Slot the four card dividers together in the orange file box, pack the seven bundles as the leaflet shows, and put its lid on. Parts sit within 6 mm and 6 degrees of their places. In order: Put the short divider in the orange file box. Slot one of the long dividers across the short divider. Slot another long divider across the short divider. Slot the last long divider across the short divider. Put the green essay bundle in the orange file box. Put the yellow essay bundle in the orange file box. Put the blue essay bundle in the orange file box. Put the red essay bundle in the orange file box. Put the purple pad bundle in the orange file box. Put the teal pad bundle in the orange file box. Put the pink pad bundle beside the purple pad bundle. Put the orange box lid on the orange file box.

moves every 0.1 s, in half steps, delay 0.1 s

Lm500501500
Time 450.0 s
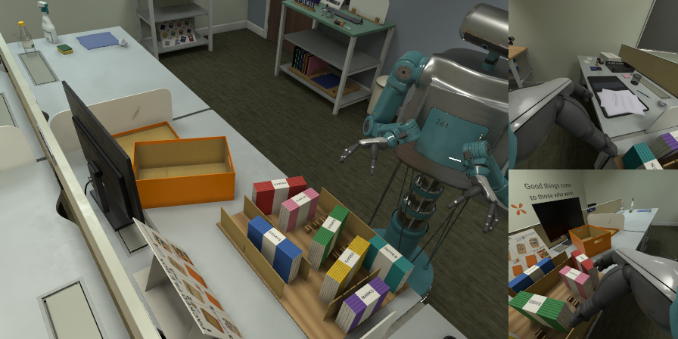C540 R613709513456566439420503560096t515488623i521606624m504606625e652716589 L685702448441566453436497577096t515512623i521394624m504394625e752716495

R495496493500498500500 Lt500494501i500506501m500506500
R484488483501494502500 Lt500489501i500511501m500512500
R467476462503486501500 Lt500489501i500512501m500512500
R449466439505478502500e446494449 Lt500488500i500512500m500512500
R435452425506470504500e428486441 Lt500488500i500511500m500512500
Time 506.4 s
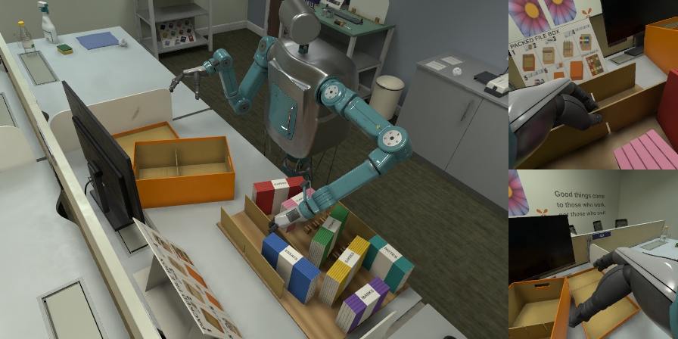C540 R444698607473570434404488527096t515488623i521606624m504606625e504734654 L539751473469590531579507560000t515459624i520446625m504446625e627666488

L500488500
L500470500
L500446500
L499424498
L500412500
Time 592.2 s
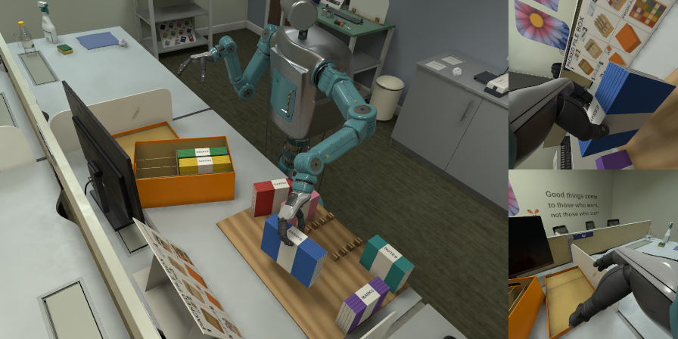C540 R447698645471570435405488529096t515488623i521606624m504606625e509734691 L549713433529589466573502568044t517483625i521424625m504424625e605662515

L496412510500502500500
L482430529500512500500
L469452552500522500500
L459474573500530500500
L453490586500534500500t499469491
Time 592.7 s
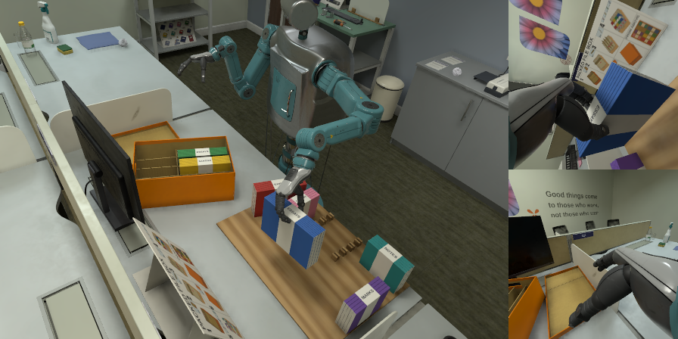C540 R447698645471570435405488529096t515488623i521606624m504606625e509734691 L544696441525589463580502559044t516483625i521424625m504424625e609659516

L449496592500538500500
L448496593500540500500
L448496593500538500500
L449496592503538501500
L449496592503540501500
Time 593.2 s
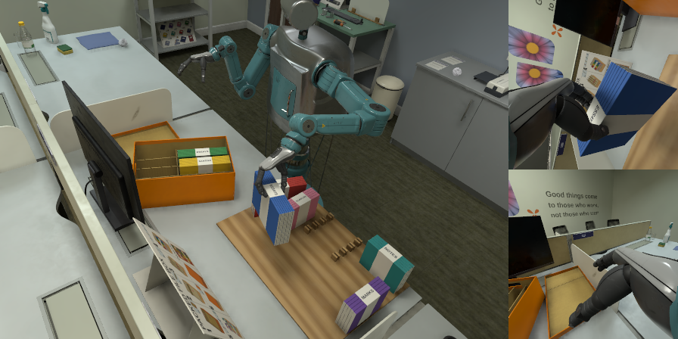C540 R447698645471570435405488529096t515488623i521606624m504606625e509734691 L531697465512589456596502528044t516483625i521424625m504424625e615661517

L449494590500540500500
L449496590500538500500
L449496592503538501500
Re498500501 L449496592503538501500e483486496
L449494590500538500500e477482497
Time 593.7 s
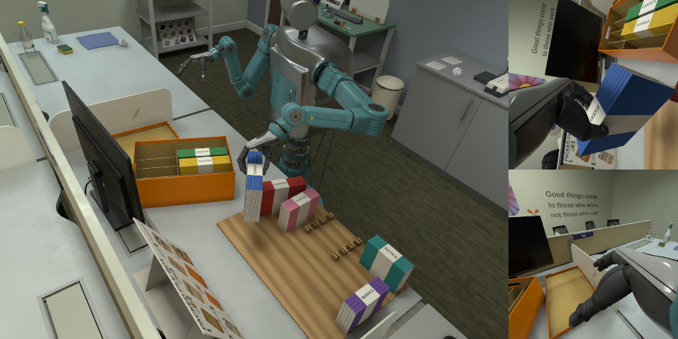C540 R447698645471570435405488529096t515488623i521606624m504606625e509734691 L516697489495589455600502492044t516483624i521424625m504424625e614661517

L450492590500540500500e471482497
L450496590500540500500e467484494
L450496590501538502500e464484496
L450496590501538502500e457482496
L452496589500538500500e449482497
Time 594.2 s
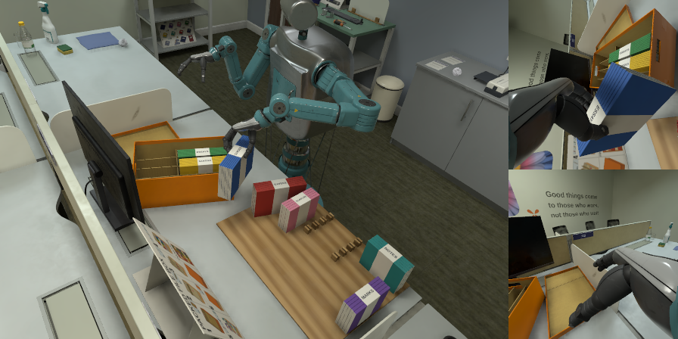C540 R447698645471570435405488530096t515488623i521606624m504606625e508734691 L501698515478589460589502454044t515483624i521424625m504424625e603656515

L450494590500538500500e445482499
L450494590502538499500e442482500
L450494588500540500500e439482504
L452496587501538502500e431488507
L452496587501538502500e428492510
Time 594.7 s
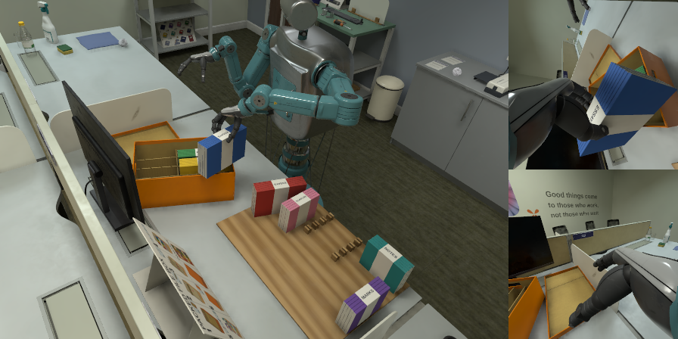C540 R447698645471570435405488530096t515488623i521606624m504606625e508734691 L488698536467589469570501428044t515483624i521424625m504423625e590652515

L452494587500538500500e427494513
L452496589500538500500e423498517
L450496588501538502500e419504523
L451496585501538502500e418508527
L454494582500538500500e422506532
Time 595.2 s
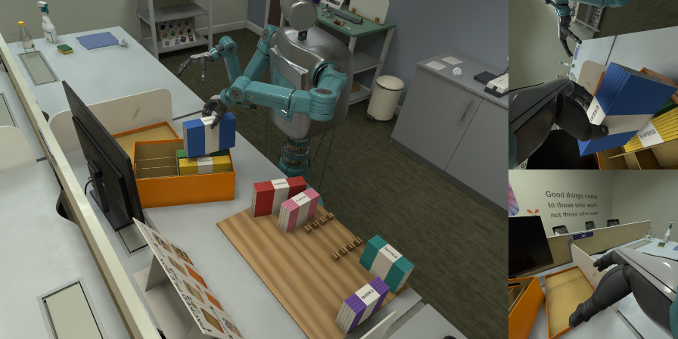C540 R447698645471570435405488530096t515488623i521606624m504606625e508734690 L474699560458589483540501409044t515483624i521424625m504423625e570651519

L460494575500534500500t499469491i500520496e431508533
L471494555501524502500e448512526
L483496533501514502500e472506516
L493492514501506502500
L500492506500502500500
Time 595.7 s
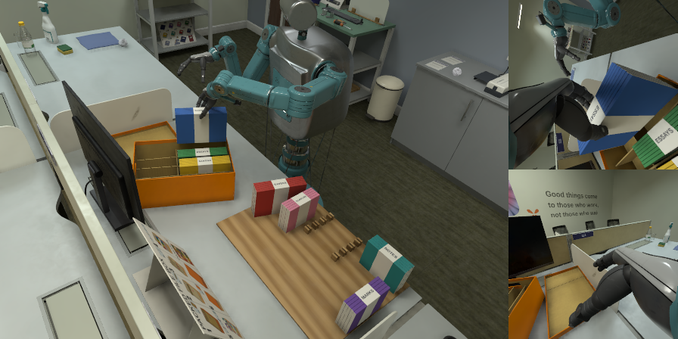C540 R446698645471570435405488529096t515488623i521606624m504606625e508734691 L465699575455589493518502402044t514482624i522424625m505423625e554654526

hold
hold
hold
hold
hold
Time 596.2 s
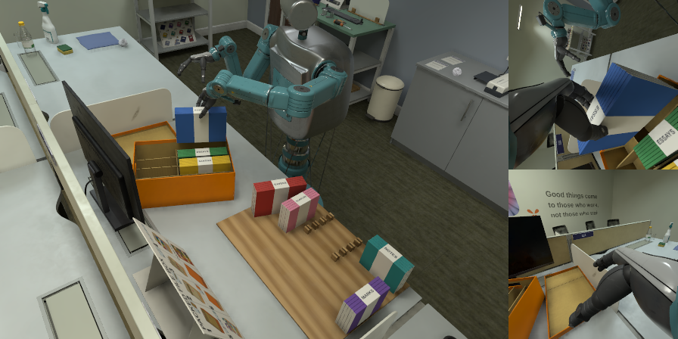C540 R447698645471570435405488529096t515488623i521606624m504606625e508734691 L465699576455589493518502402044t514482624i522424626m505423625e553654527

hold
L501502502501496502500
L502512504503494501500t502469491i499520495
L502524504
L501530502501500497500
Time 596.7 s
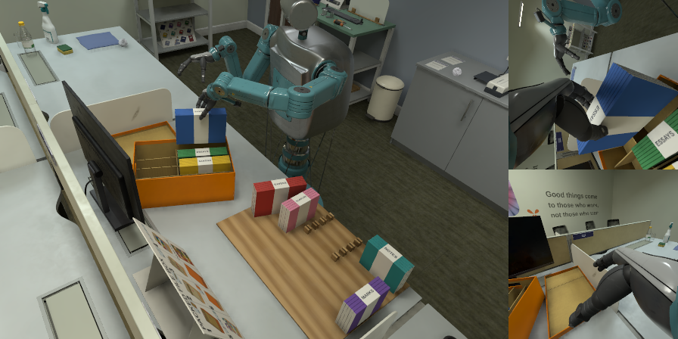C540 R447698645471570435405488529096t515488623i521606624m504606625e508734691 L465702576455589493520503402044t514482624i522424625m505423625e554655526

L496538502502500490500
L494544502503500486500
L495542504502500488500e479514513
L499534503
L501524502
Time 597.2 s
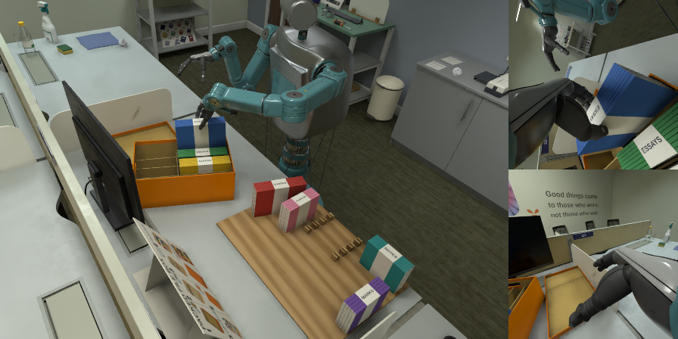C540 R447698645471570435405488529096t515488623i521606624m504606625e508734691 L463715576463593495521503402044t515482624i522424625m505423625e549661529

L503518501
L503506501500500500500
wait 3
Lt503469491m499511498
hold
L503490501
hold
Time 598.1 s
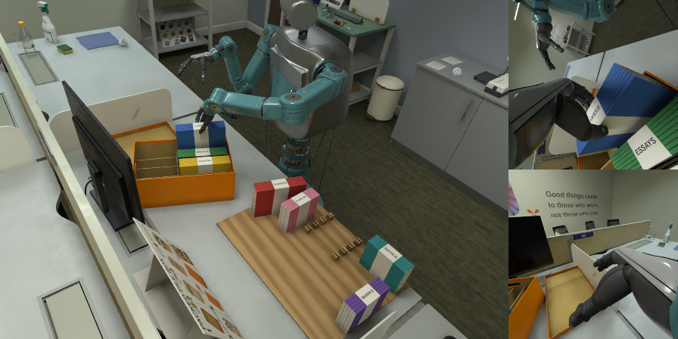C540 R447698645471570435405488529096t515488623i521606624m504606625e508734691 L464718576463593495521502402044t515482624i522424625m504423625e549663529

hold
L501494502
hold
L503498501
L503506501501498502500
L505522502500498504500
